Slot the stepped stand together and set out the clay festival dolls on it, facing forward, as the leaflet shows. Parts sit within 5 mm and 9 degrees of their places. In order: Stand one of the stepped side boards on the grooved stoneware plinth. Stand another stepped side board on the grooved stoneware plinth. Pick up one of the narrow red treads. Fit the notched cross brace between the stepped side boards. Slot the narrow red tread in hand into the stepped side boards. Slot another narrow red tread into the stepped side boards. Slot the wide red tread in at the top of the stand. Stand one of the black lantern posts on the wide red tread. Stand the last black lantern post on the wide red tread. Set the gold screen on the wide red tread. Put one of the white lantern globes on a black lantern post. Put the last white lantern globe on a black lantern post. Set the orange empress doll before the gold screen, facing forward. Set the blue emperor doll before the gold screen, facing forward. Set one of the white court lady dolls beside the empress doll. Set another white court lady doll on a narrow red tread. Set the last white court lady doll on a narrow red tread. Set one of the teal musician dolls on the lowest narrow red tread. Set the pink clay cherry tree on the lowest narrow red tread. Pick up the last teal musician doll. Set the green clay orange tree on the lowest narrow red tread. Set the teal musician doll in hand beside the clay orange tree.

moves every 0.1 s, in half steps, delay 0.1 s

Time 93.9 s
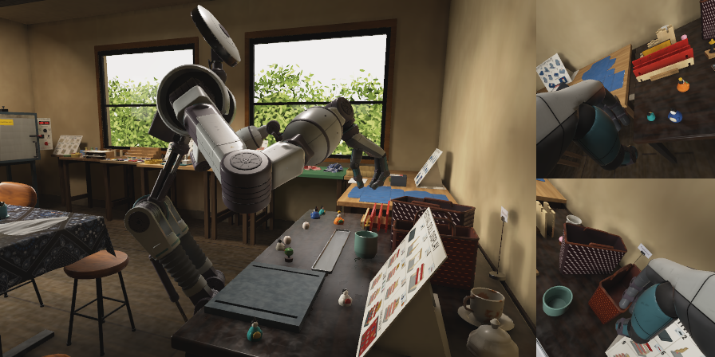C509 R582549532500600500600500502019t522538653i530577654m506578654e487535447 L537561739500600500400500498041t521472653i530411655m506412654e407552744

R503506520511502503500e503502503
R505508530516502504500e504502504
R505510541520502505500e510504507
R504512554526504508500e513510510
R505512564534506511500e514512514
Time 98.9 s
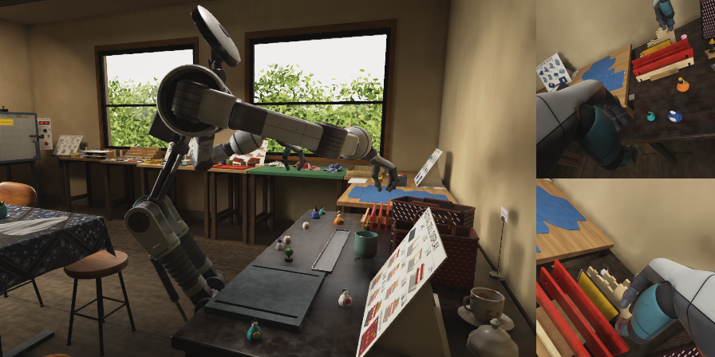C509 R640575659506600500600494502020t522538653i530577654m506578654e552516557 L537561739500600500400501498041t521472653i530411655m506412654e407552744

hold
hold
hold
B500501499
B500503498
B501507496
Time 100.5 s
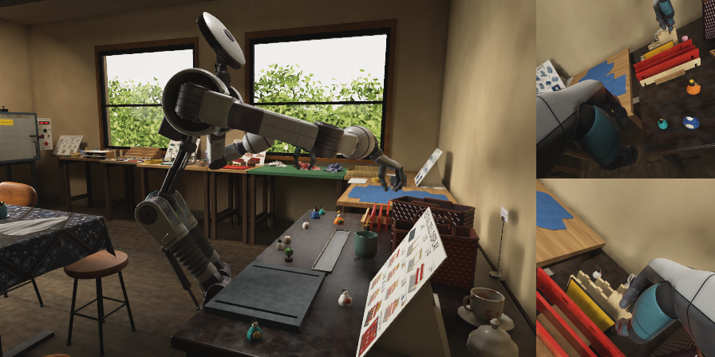C509 R649575659506600499599494491020t522538653i530577654m506578654e551516568 L556561750500600500400500509041t521472653i530411655m506412654e427552770

B505538476
B505539476
B506540475
B506541475
B506541475
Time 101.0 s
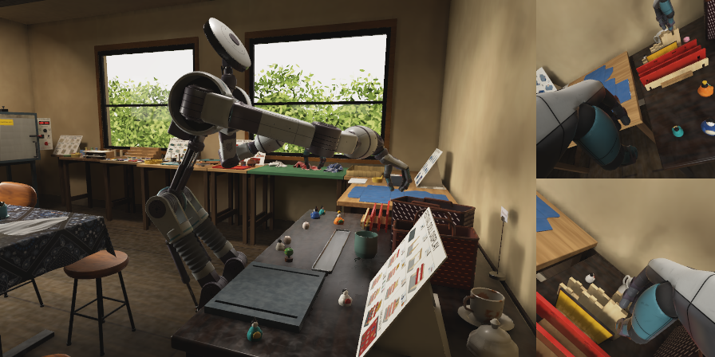C509 R657575659506600499598494482020t522538653i530577654m506578654e551516577 L572561758500600500402500517041t521472653i530411655m506412654e445552789

B505540475
B505539475
B505538476
B505536477
B505534479
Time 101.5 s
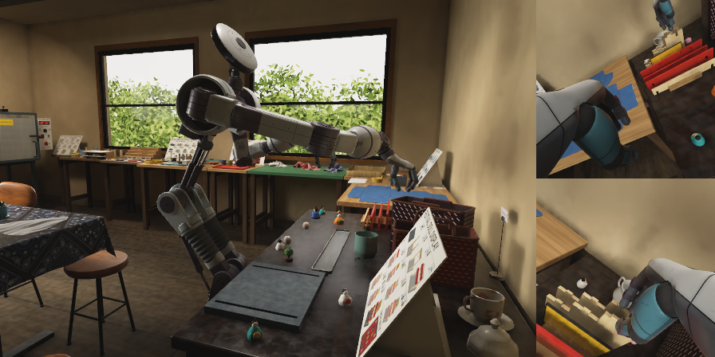C509 R665575658506600498596494473020t522538653i530577654m506578654e551516586 L590561765500600500404500527041t521472653i530411655m506412654e465552806

B505532480
B504530481
B503527483
B503524485
L499498499 B503521487
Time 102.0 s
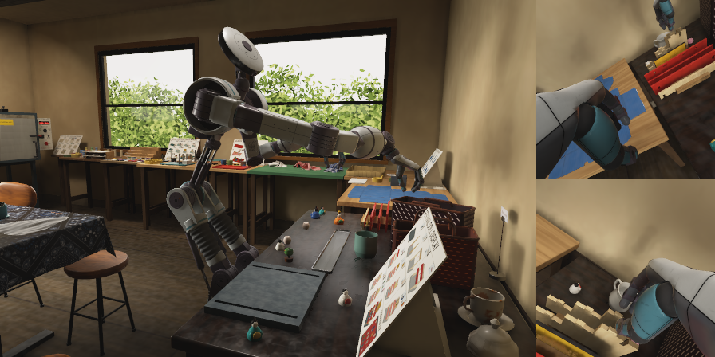C509 R670575657506600498594494467020t522538653i530577654m506578654e552516592 L601561768500600500405500532041t521472653i530411655m506412654e480552818

B502518489
B502514492
B501510494
B501506496
hold
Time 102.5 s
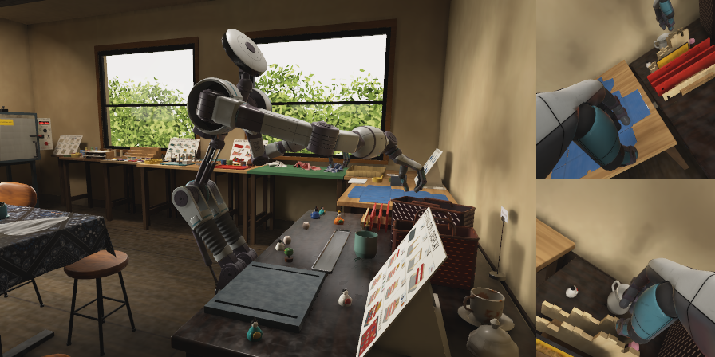C509 R672575657506600498593494465020t522538653i530577654m506578654e553516595 L606561770500600500406500535041t521472653i530411655m506412654e488552823

hold
R500502497
R501514496
R506528494
R506538494
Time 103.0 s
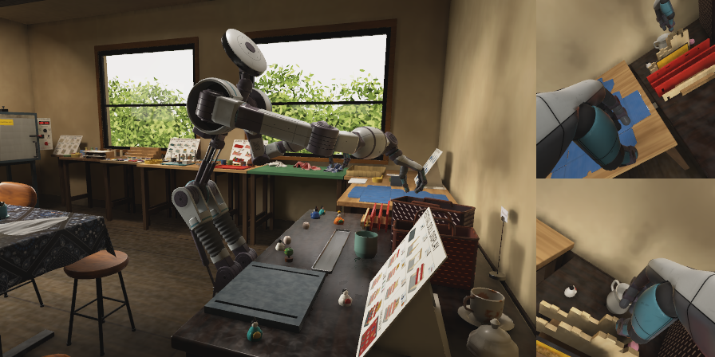C509 R673579655506600498593494464020t522538653i530577654m506578654e553517596 L606561769500600500406500535041t521472653i530411655m506412654e488552823

R504540496
R501540499
R500536500
R500530500
R500526500e499508504
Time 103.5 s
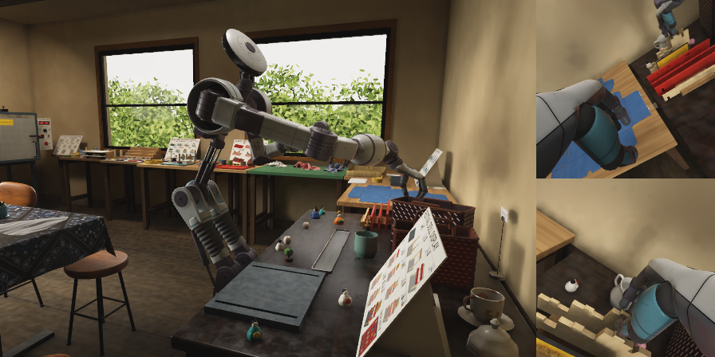C509 R673588655506600498593494465019t522538653i530577654m506578654e552522598 L606561769500600500406500535041t521472653i530411655m506412654e488552823

R500518500e499502501
hold
hold
Rt500501500i500499500m500498500
Rt500504500i500496500m500495500
hold
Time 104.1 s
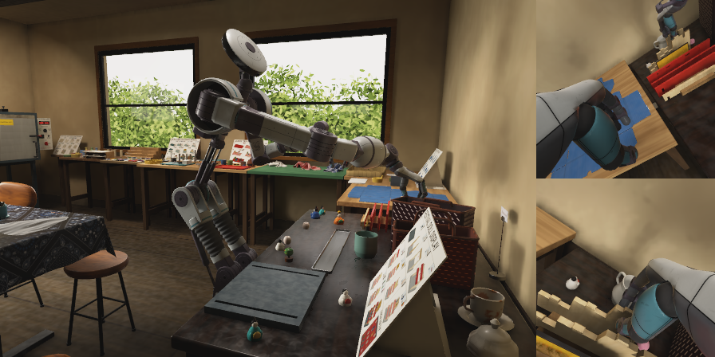C509 R673590655506600498593494465015t522541653i530576655m506576654e552522598 L606561769500600500406500535041t521472653i530411655m506412654e488552823

Rt500503500i500495500m500495500
Rt500503500i500495500m500495500
Ri500495500m500495500
Rt499498500i500495500m500499500
Rt499500500i500499500m500499500
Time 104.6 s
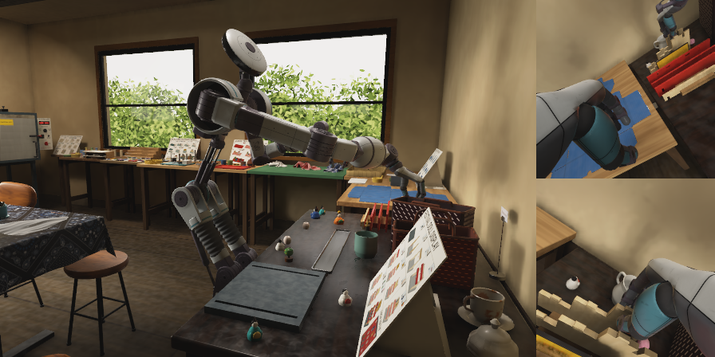C509 R673590655506600498593494465007t522542653i530570655m506570655e552522598 L606561769500600500406500535041t521472653i530411655m506412654e488552823

Rt500507498i500497498m500498499
Rt501515496i500494497m500496498
Rt502517494i500491496m500495497
Rt502515495
Rt502515495m501494497
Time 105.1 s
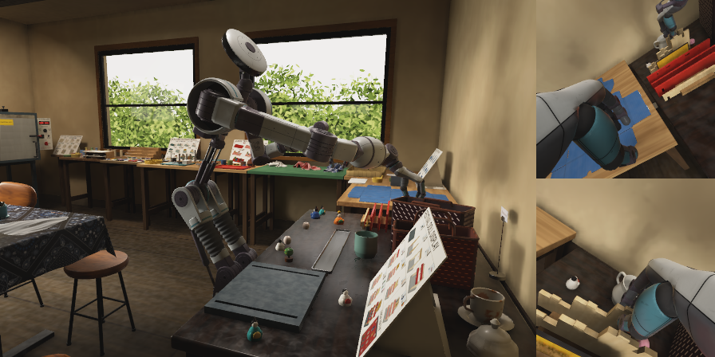C509 R673590655506600498593494465004t522545652i530569654m506569654e552522598 L606561769500600500406500535041t521472653i530411655m506412654e488552823

Ri499490497
hold
R500498500m500494498
R500488500
R500476500
R500462500
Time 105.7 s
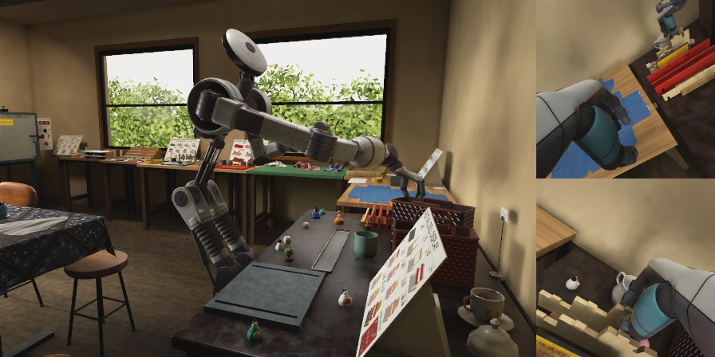C509 R673588655506600498593494465004t522545653i530569655m506569654e552522598 L607561769500600500406500535041t521472653i530411655m506412654e488552823

R499454499
R500430500e507464487
R500408500e510452484
R500388500e510444484
R499388499e508446486
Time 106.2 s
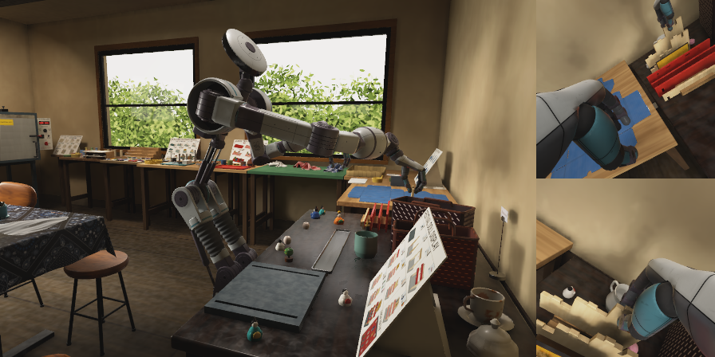C509 R673568655506600498593493464004t522545653i530569655m506569654e553512594 L607561769500600500406500535041t521472653i530411655m506412654e488552823

R497384497e508442486
R494386492500496500500e505444477
R480392478500490500500e494450452
R464404457499484501500e479460427
R447424434500480500500e463476403
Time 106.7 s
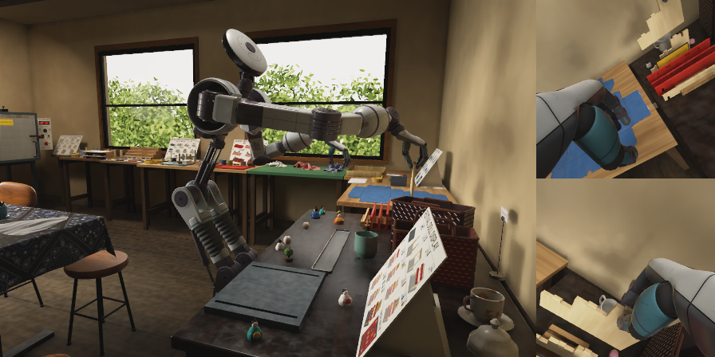C509 R669540651507600497595493471004t522545653i530569655m506569654e553499584 L607561770500600500406500535041t521472653i530411655m506412654e488552823

R434446422500480500500e450486390
R426468415501480501500e439498385
R425482414501480501500e433502388
R424492412501480501500e426508392
R422496411500482503500e421508398
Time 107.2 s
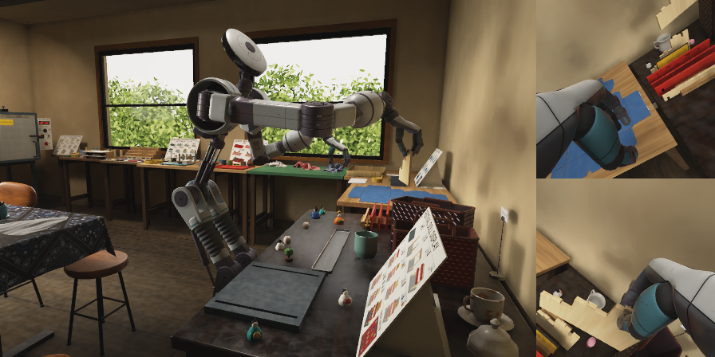C509 R651531629509600498599491488004t522545653i530569655m506569654e537498555 L606561769500600500406500535041t521472653i530411655m506412654e488552823

R422500408500482503500e415510404
R422504411501480501500e408510408
R422508411501480501500e404510412
R422510411501480501500e400508420
R422516411501480501500e397510425
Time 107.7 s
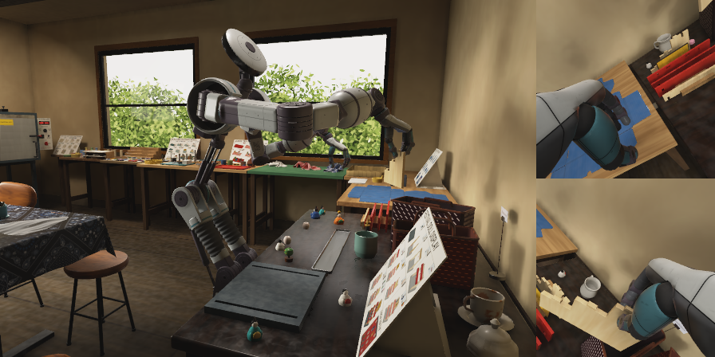C509 R631532606509600499599491505004t522545653i530569655m506569654e514500531 L606561769500600500406500535041t521472653i530411655m506412654e488552823

R424514409500480500500e396504432
R424518409501480501500e394504439
R425516411501480501500e387504444
R424518412501482501500e389502451
R422522411501482501500e388500458
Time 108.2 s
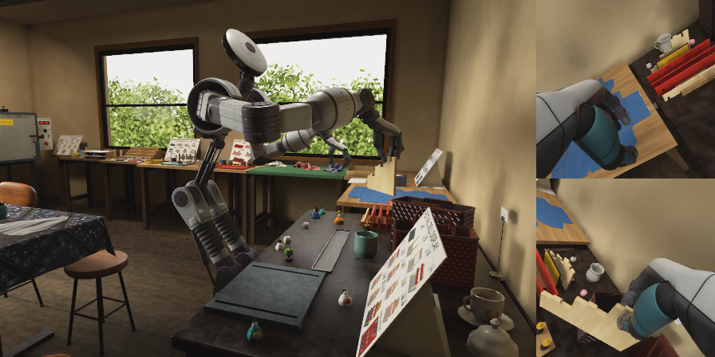C509 R614534585510599500597490521004t522545653i530569655m506569654e486501515 L606561769500600500406500535041t521472653i530411655m506412654e488552823

R424522412501480501500e386496462
R425520411501480499500e392494471
R424528412501480501500e395498476
R425526411501480501500e398492482
R425526411501480501500e402490486
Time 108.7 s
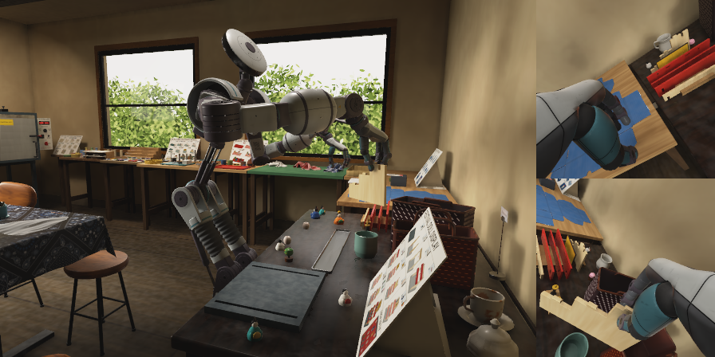C509 R594540563511599502592490538004t522545653i530569655m506569654e458500507 L606561769500600500406500535041t521472653i530411655m506412654e488552823

R425526411500482500500e406488490
R424528412501482501500
R425526411503480500500
R425528411503480500500
R425530411500482500500
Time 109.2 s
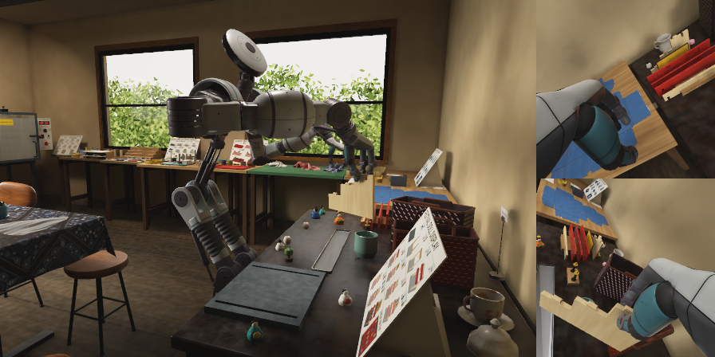C509 R575546540511599504584488554004t522545653i530569655m506569654e436497506 L606561769500600500406500535041t521472653i530411655m506412654e488552823

R425530411500482500500
R424532412501480501500
R425532414501480501500
R426532412501480501500
R426532412501482501500e475484503
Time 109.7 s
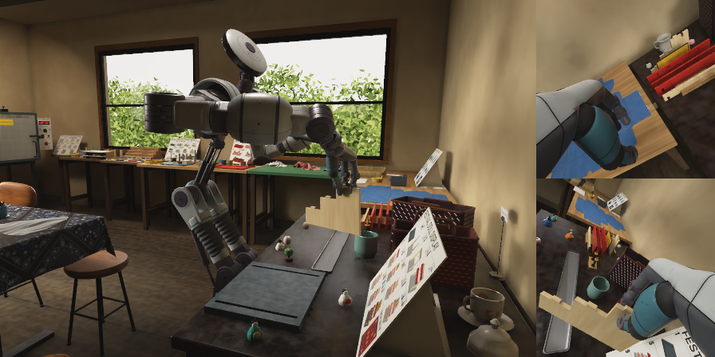C509 R556554518511599506573487567004t522545653i530569655m506569654e422494507 L606561769500600500406500535041t521472653i530411655m506412654e488552823

R425534414500482500500
R426534412500482500500
R426538415500480503500
R426536415500480503500
R426536415499480501500
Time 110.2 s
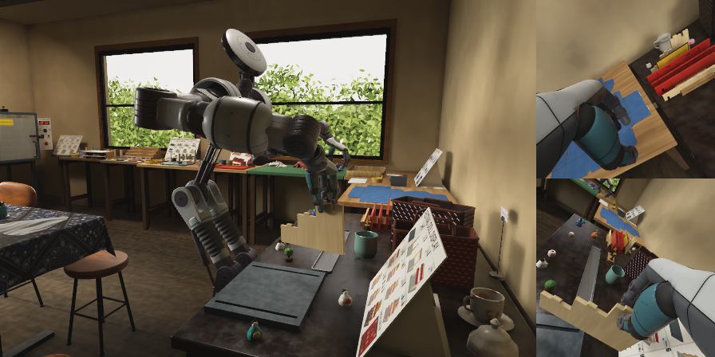C509 R537562495511599509560486579004t522545653i530569655m506569654e418493508 L606561769500600500406500535041t521472653i530411655m506412654e488552823

R425538414499480501500
R426538415500482503500
R428540416501482501500
R429542415500480503500
R431546419500480503500e540524497
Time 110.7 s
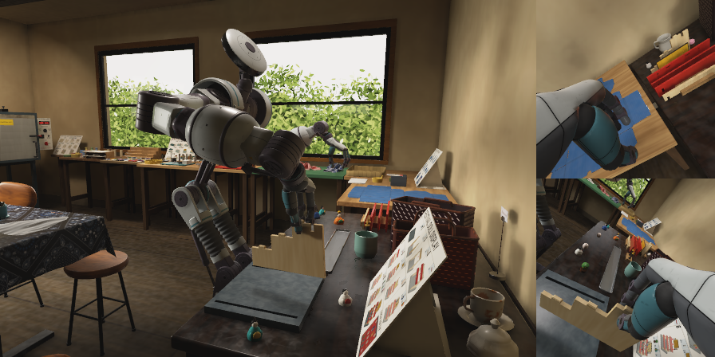C509 R518571473511599512545485588004t522545653i530569655m506569654e422497507 L606561769500600500406500535041t521472653i530411655m506412654e488552823

R437542425499482501500
R451532441499486501500
R467522462499492504500
R483514483499496504500
R494506494
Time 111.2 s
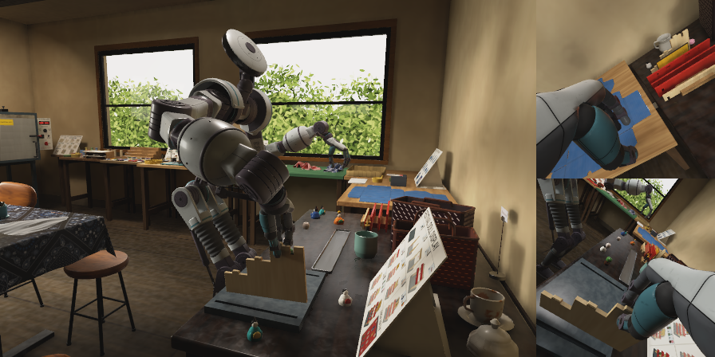C509 R505580458509599513534484593004t522545653i530569655m506569654e430502507 L606561769500600500406500535041t521472653i530411655m506412654e488552823

hold
hold
R494506492501498501500
R488512483506496500500
R487516479510496498500
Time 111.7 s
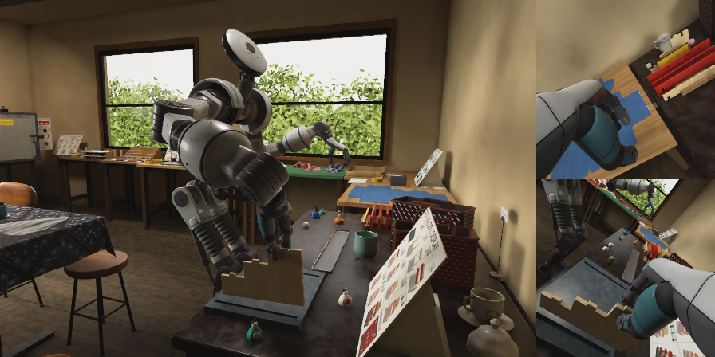C509 R504581457508599514533484593004t522545653i530569655m506569654e433504507 L606561769500600500406500535041t521472653i530411655m506412654e488552823

R490516482510496498500
R494516489
R497514497
R497510500
R499508499
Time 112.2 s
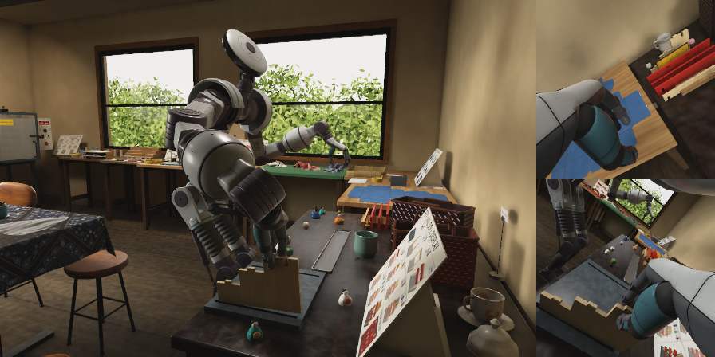C509 R502585454509598519531479593004t522545653i530569655m506569654e440508507 L606561769500600500406500535041t521472653i530411655m506412654e488552823

R500504497
R500502494
R497500494
R499500496
R499500501497500500500
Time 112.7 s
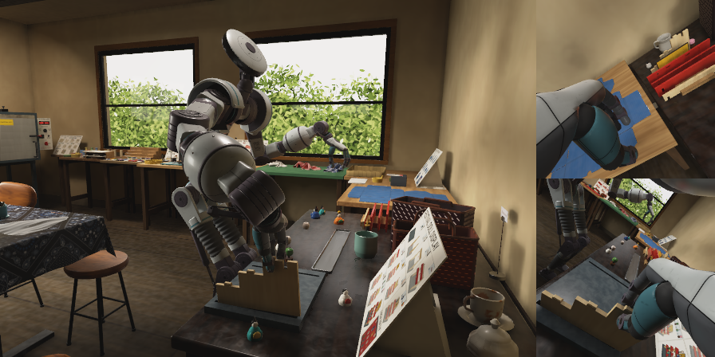C509 R502586453509598519531479593004t522545653i529569655m506568654e441509508 L606561769500600500406500535041t521472653i530411655m506412654e488552823

R502502507494500503500
R500502514492500503500
R499502518492500503500
R497500514494500503500
hold
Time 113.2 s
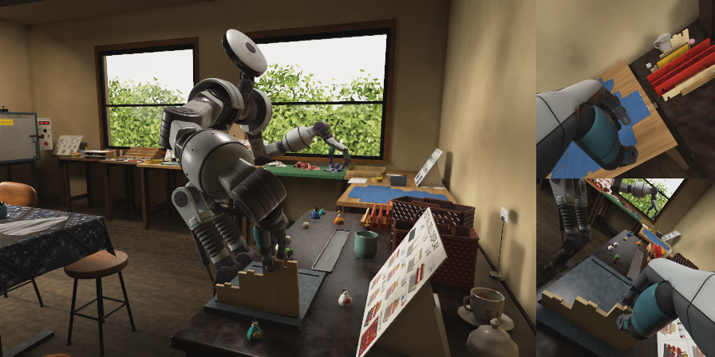C509 R502586456507599513531485594004t522545653i529569655m506568654e434506507 L606561769500600500406500535041t521472653i530411655m506412654e488552823

hold
hold
R496502510496500501500
R492506520490500504500
R496508516492500506500m500496498
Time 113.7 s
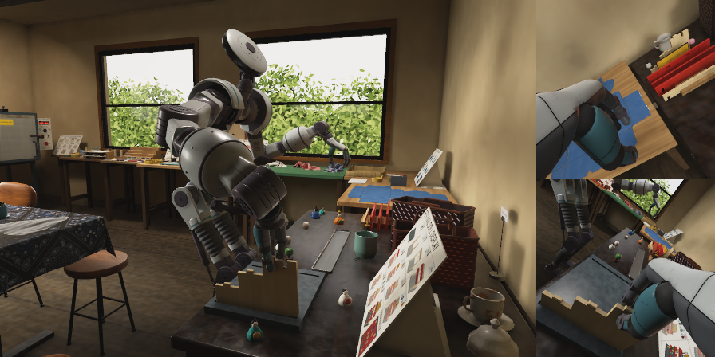C509 R501587458505599510532489594004t522545653i529569655m506568654e429504507 L607561769500600500406500535041t521472653i530411655m506412654e488552823

R504510504497500506500
R511514497503500506500
R511516494504500507500t501511497i500492497m500497499
R507510496t500504499i500497499m500499500
Rt500499500i500501500m500501500
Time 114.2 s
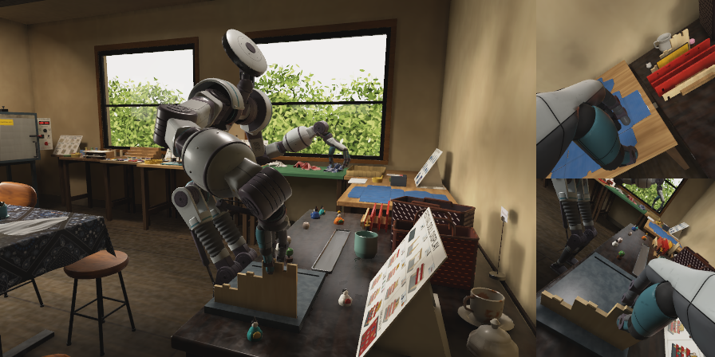C509 R503590458500599510532490594004t522545653i530569655m506569654e434506507 L607561769500600500406500535041t521472653i530411655m506412654e488552823

R499502501
Rt500499500i500501500
Ri500501500m500501500
Rt500497500i500503500m500503500
Rt500493500i500508500m500509500
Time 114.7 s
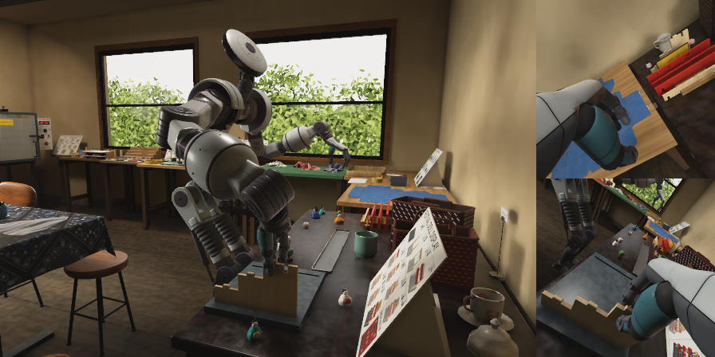C509 R503590458500599510532490594009t522542653i530572655m506571655e434506507 L606561769500600500406500535041t521472653i530411655m506412654e488552823

Rt500494500i500507500m500507500
Rt500497500i500504500
Rt500501500
hold
hold
R500484497
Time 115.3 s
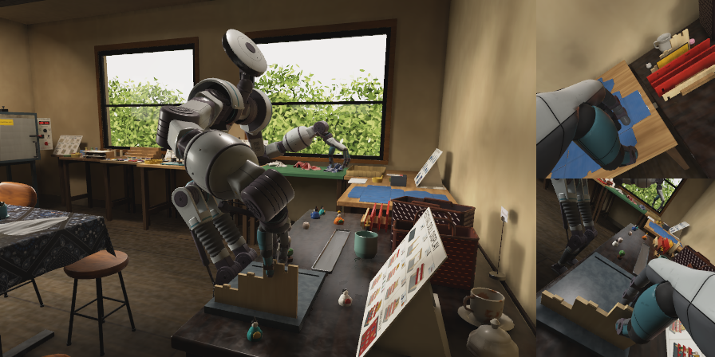C509 R503590458500599510532490594020t521538653i530578655m506578655e434506507 L606561769500600500406500535041t521472653i530411655m506412654e488552823

R501466499
R507442504500502500500
R517432517500506500500e475464498
R539438543500512500500
R558454567500516500500
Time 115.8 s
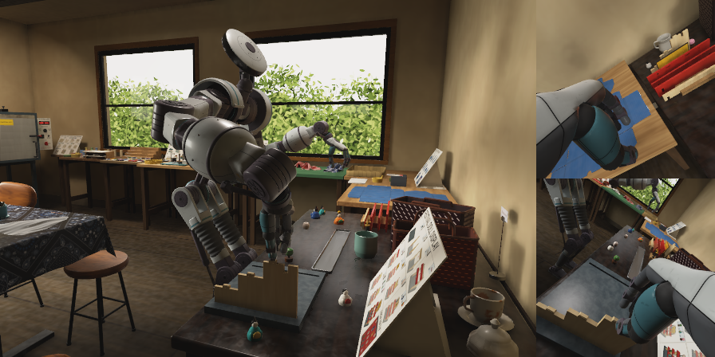C509 R508576464500600510538491592020t521538653i530578655m506578655e428499507 L606561769500600500406500535041t521472653i530411655m506412654e488552823

R566468584500518500500
R571470585500520497500
R571474588500520497500
R571478588501520499500
R571480588503520497500
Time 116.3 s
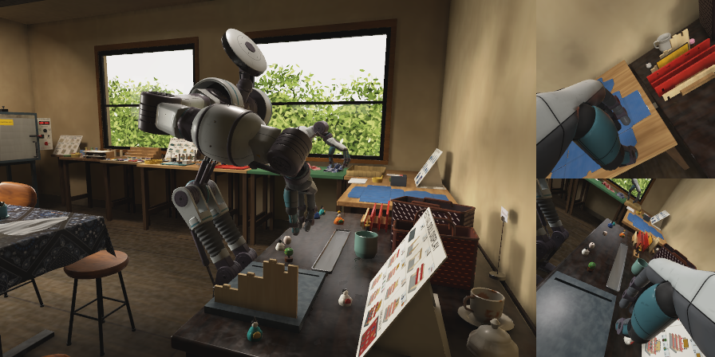C509 R526569486501600508553493584020t521538653i530578655m506578655e421495507 L606561769500600500406500535041t521472653i530411655m506412654e488552823

R571482588501520496500
R571484588500520497500
R571484588501520499500
R574484588501520499500e514500497
R574486588500520497500e517500497
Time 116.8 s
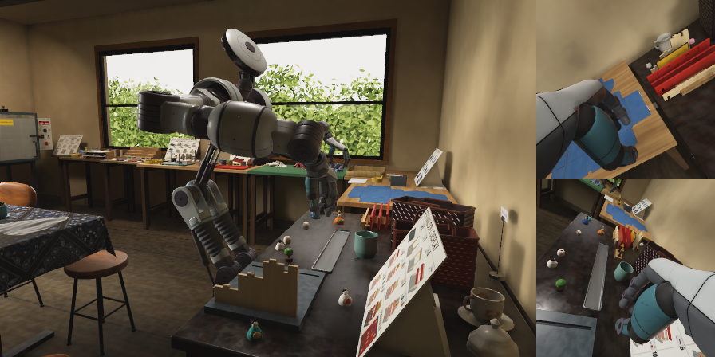C509 R542565506502600508566493575020t521538653i530578655m506578655e421495507 L606561769500600500406500535041t521472653i530411655m506412654e488552823

R574488588500520497500e520504497
R572488589500520497500
R572490589500520497500
R572490589500520497500
R572492589500520497500
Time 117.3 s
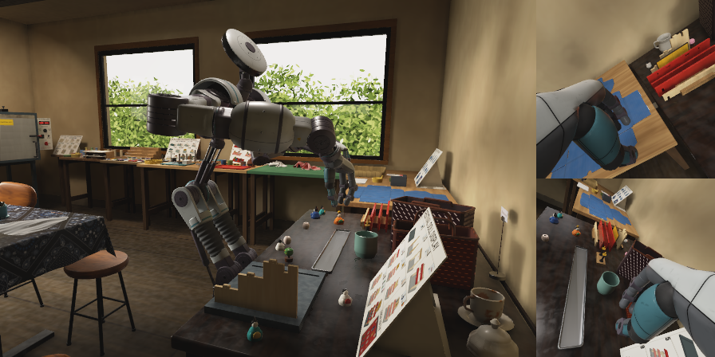C509 R561562529504600506578493562020t521538653i530578655m506578655e429497507 L606561769500600500406500535041t521472653i530411655m506412654e488552823

R575492589500518497500e554512496
R575492589499518499500e564514498
R575492589499520499500e569518500
R572494589499520499500e572520503
R572492589500520497500e578520506
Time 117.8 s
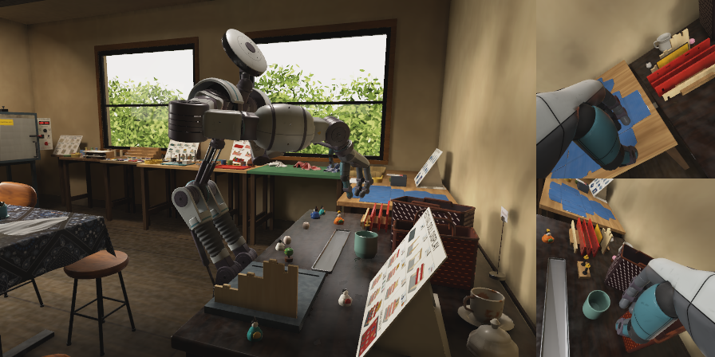C509 R579560552505600505588493547020t521538653i530578655m506578655e446502507 L607561769500600500406500535041t521472653i530411655m506412654e488552823

R572496589500520497500e585520510
R574496591499520499500
R575496589499520499500
R575500589499520499500
R575500589499520499500
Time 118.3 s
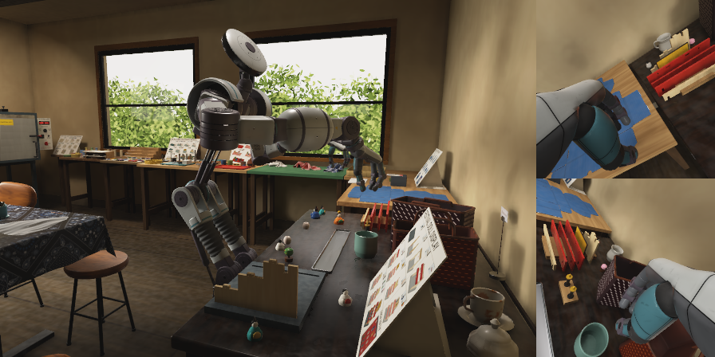C509 R600559578506600504595493529020t521538653i530578655m506578655e469508511 L606561769500600500406500535041t521472653i530411655m506412654e488552823

R575498589499520499500e605522535
R575500589499520499500e605518541
R574500591499520499500
R574502591499520499500
R574504588497520500500
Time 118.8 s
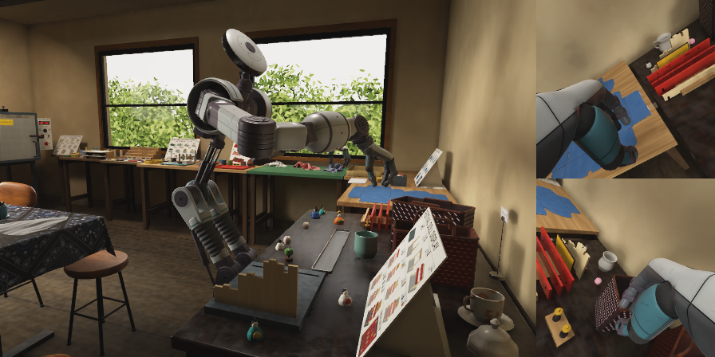C509 R618558601506600503599493512020t521538653i530578655m506578655e496514523 L606561769500600500406500535041t521472653i530411655m506412654e488552823

R574506591497520500500e604516568
R574506591499520499500e602512573
R575508589499520499500e597514580
R575510589499520499500e595514586
R574514591497520497500e591512593
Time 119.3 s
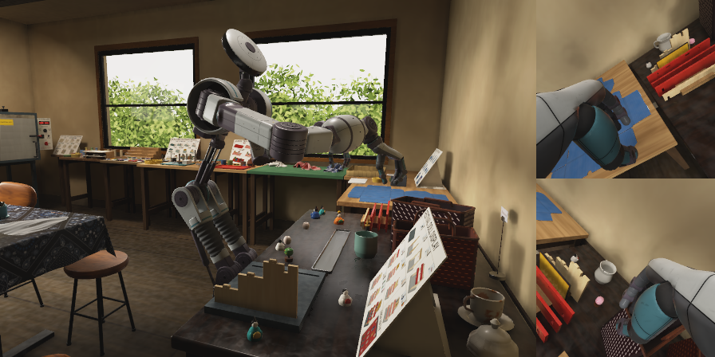C509 R635560622506600502600494496020t521538653i530578655m506578655e521517542 L606561769500600500406500535041t521472653i530411655m506412654e488552823

R572516589496520499500e585512596
R572518589497520500500e581510603
R572522589499520499500e574510608
R572526589499520499500e567508612
R568536585499520499500e561510615
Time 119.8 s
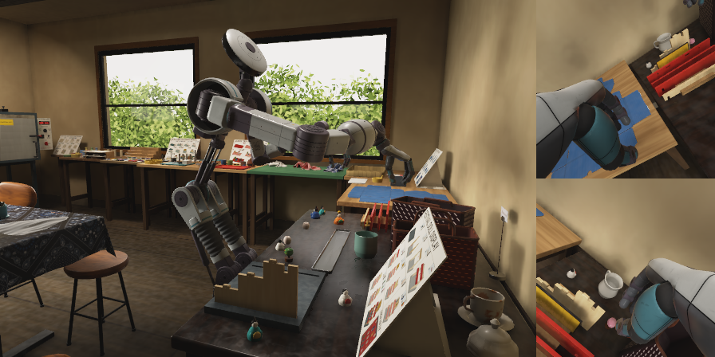C509 R653565644505600500598495478020t521538653i530578655m506578655e541519569 L607561769500600500406500535041t521472653i530411655m506412654e488552823

R562550577499520499500e550516612
R553558566497518497500e537518603
R536554546497514497500
R522542527499510499500
R510522510
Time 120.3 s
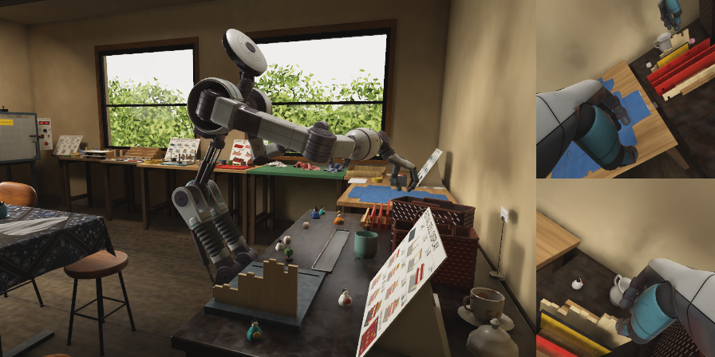C509 R665577659505600498594495465020t521538653i530578655m506578655e550523592 L607561769500600500406500535041t521472653i530411655m506412654e488552823

hold
hold
hold
R501516501499500499500
R501530501
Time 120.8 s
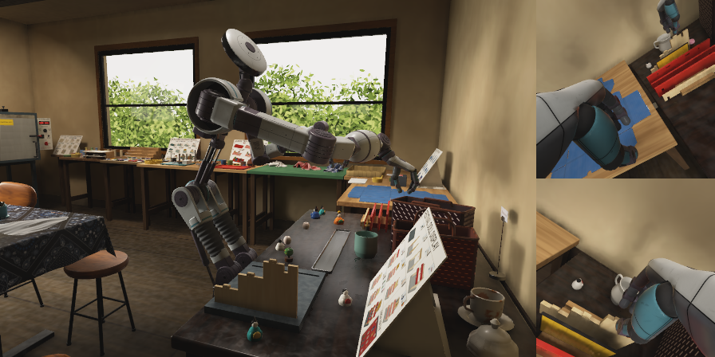C509 R665579659506600498593494464020t521538653i530578655m506578655e550524593 L606561769500600500406500535041t521472653i530411655m506412654e488552823

R501540501
R500540500
R500540500
R500536500e499510507
R500532500e500506506
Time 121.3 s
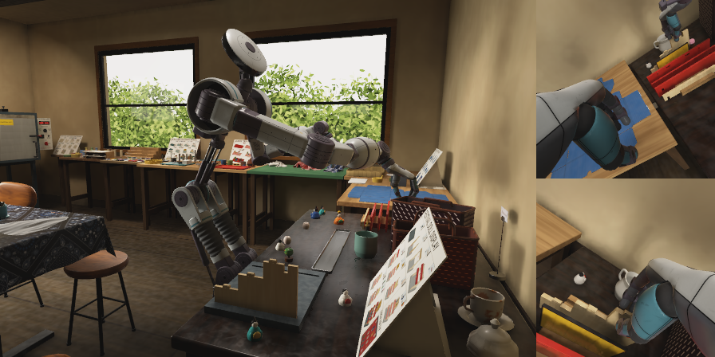C509 R665589660506600497593494465020t521538653i530578655m506578655e549528595 L606561769500600500406500535041t521472653i530411655m506412654e488552823

R500526500
R500516500
R500504500
hold
Rt500501500i500498500m500498500
Rt500504500i500494500m500495500
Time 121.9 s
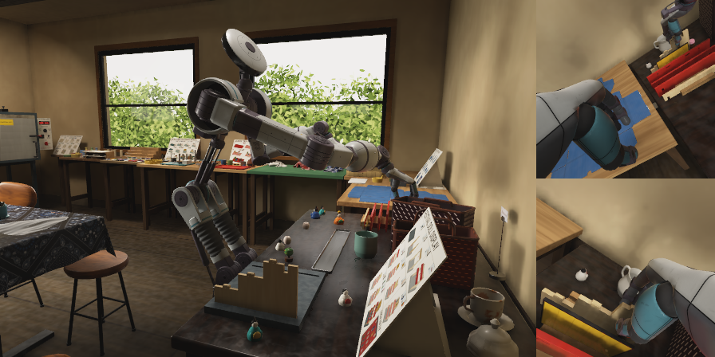C509 R665592660506600497593494464019t521538653i530578655m506578655e548530596 L606561769500600500406500535041t521472653i530411655m506412654e488552823

Rm500495500
Rt500504500i500494500m500495500
Rt500504500i500494500m500495500
Ri500494500m500495500
Rt500499500i500498499m500494499
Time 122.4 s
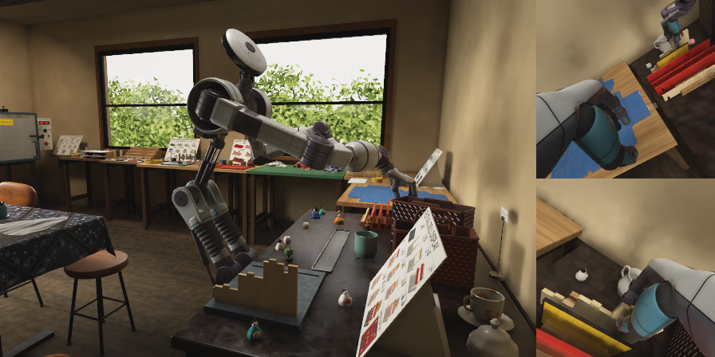C509 R665592660506600497593494464007t522543653i530569655m506570655e548530596 L606561769500600500406500535041t521472653i530411655m506412654e488552823

Rt500502499i500496498m500499499
Rt501510497i500493497m500498498
Rt501517495i500491497m501497498
Rt501518494i500489496m501496498
R500500500t501517495
